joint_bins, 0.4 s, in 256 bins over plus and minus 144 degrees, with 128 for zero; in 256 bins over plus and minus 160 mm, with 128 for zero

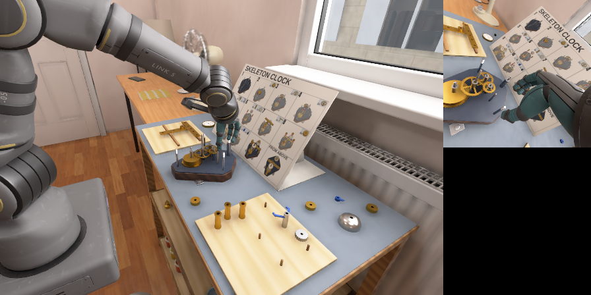R joints 31 14 30 110 33 35 -55, 503 55 120, -6 11 -99, 87 50 0, 49, tips 13 9 105, 20 71 105, 5 69 106. Torso joints 449. Base. Camera 220 -437 428, 42 76 -50, 88 -48 1

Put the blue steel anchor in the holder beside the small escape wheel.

135 133 124 122 128 133 118 77 128 133 128 128 123 128 128 121 128 128 128 128 128
